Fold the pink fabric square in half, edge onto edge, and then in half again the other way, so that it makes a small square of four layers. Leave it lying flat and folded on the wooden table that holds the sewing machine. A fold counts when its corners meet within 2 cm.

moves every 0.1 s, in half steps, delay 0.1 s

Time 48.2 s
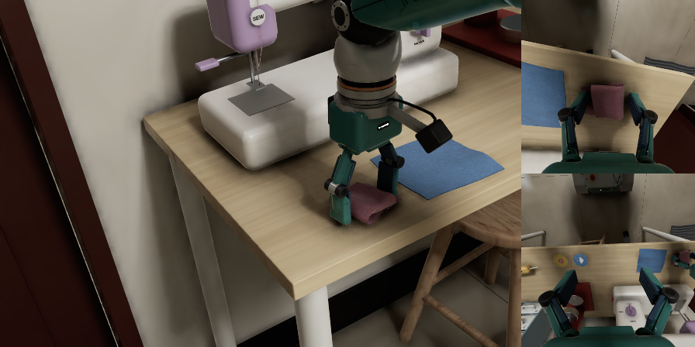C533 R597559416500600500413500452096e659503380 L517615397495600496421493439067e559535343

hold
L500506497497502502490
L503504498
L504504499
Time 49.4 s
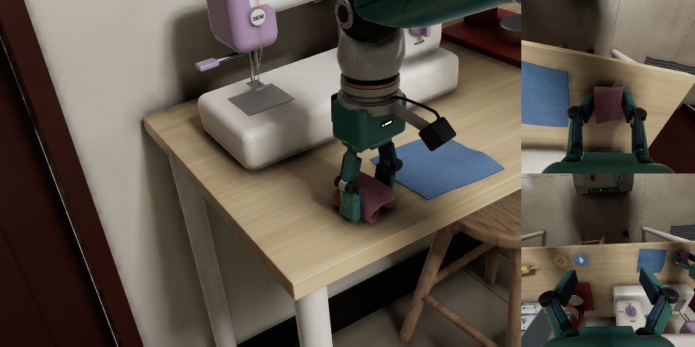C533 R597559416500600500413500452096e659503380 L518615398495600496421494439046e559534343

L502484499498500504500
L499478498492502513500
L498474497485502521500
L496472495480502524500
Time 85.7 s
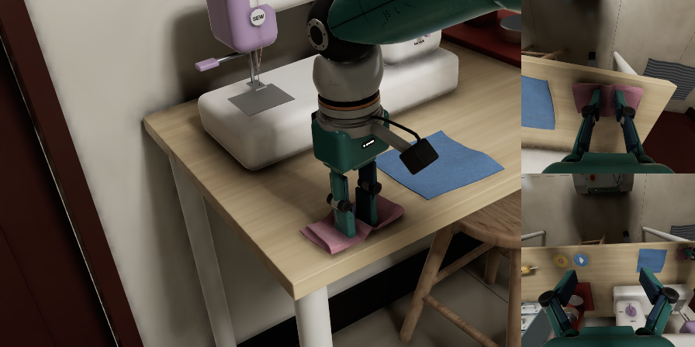C533 R597559416500600500413500452096e659503380 L513615389500600500420500440021e555531336

hold
hold
L502506499
hold
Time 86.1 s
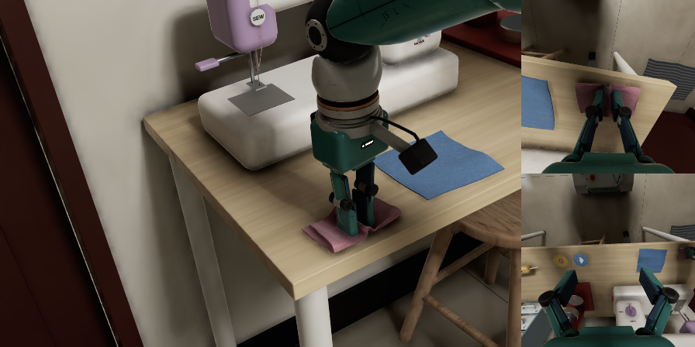C533 R597559416500600500413500452096e659503380 L513615389500600500420500440012e555531336

L502506499500500500500
hold
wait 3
L502498499499500498522
L502492499499500498540
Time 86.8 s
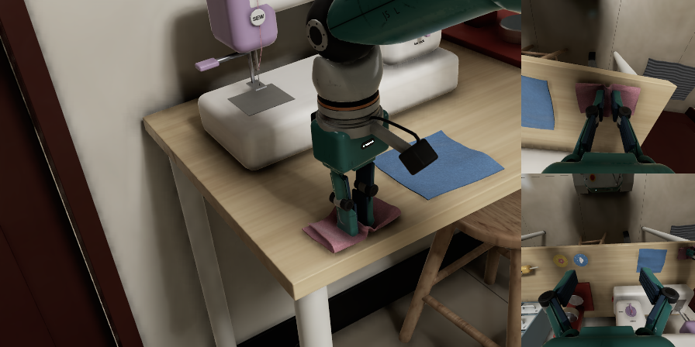C533 R597559416500600500413500452096e659503380 L513615389500600500420500440012e555531336

L500486500500500500540
L500480500501500502540
L500484500500500500540
L500492500500500500540
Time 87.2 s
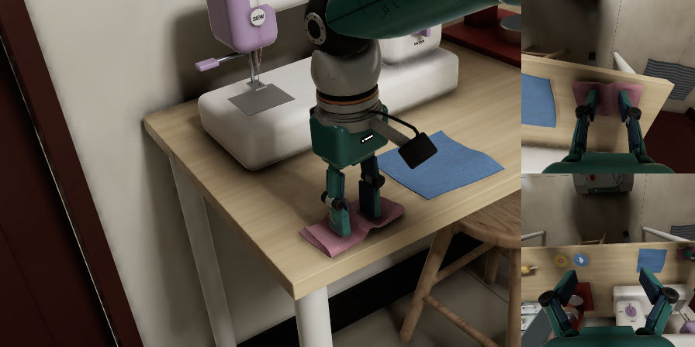C533 R597559416500600500413500452096e659503380 L513613389500600500420500440035e555529336

L498500501500500500540
L500504500500500500527
L502506499
L502504499
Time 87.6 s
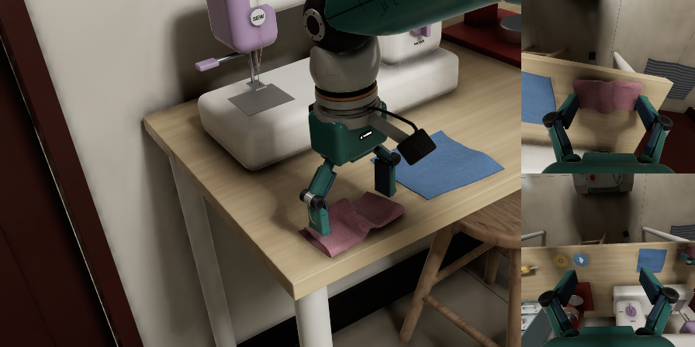C533 R597559416500600500413500452096e659503380 L513613389500600500420500440095e555530336

hold
hold
hold
L500502500500500500490
L500506500500502500500
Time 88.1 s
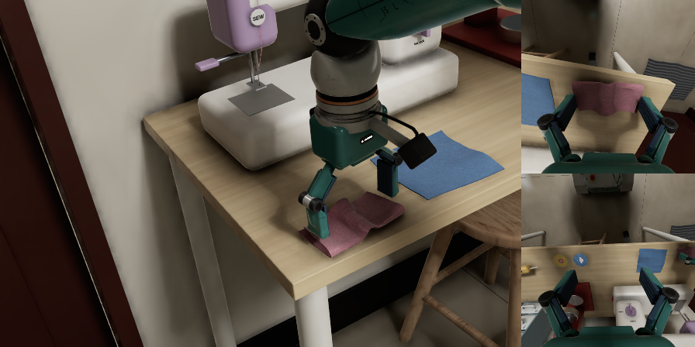C533 R597559416500600500413500452096e659503380 L513613389500600500420500440096e555530336

L502510499
L502510499
L502512499500502500500
L502512499
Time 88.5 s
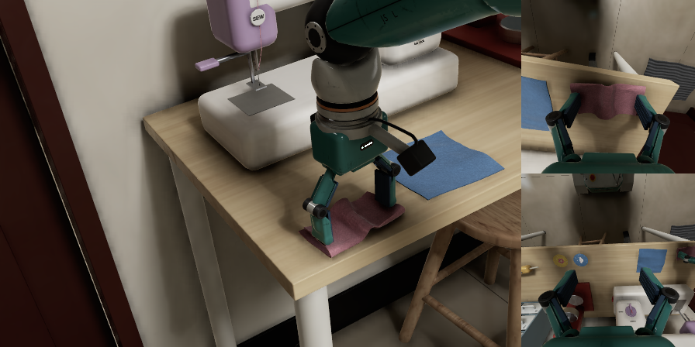C533 R597559416500600500413500452096e659503380 L513616389500600500419500441086e555532337

L502510499
L502508499
hold
hold
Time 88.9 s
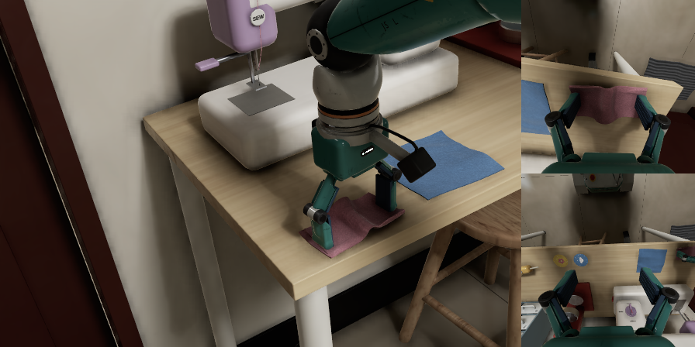C533 R597559416500600500413500452096e659503380 L513617389500600500419500442087e554533337

L502506499500500500490
hold
hold
hold
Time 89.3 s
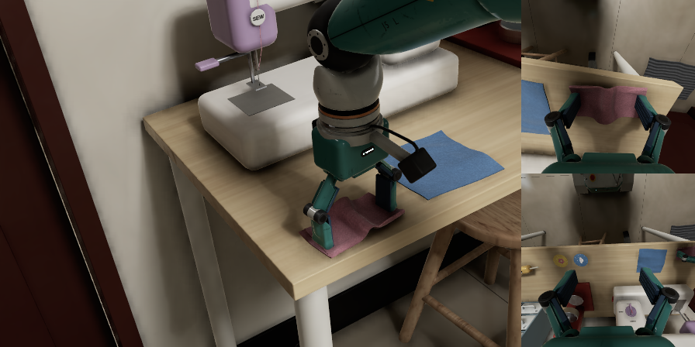C533 R597559416500600500413500452096e659503380 L513617389500600500419500441086e554532337

hold
hold
L502510499499500498490
L502508499
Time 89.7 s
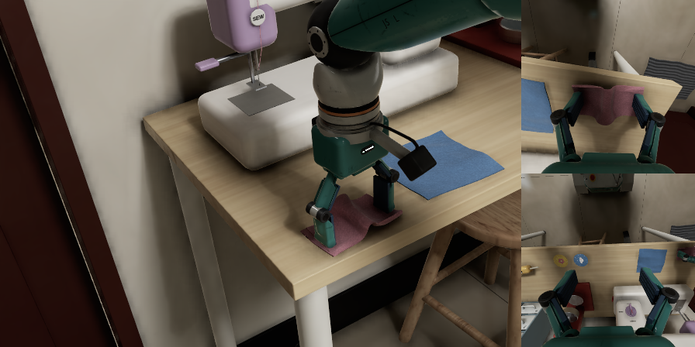C533 R597559416500600500413500452096e659503380 L513617389500600500419500441080e554532337

L502508499499500498490
L503508498499500498490
L503508498499502498490
L503508498499502498490
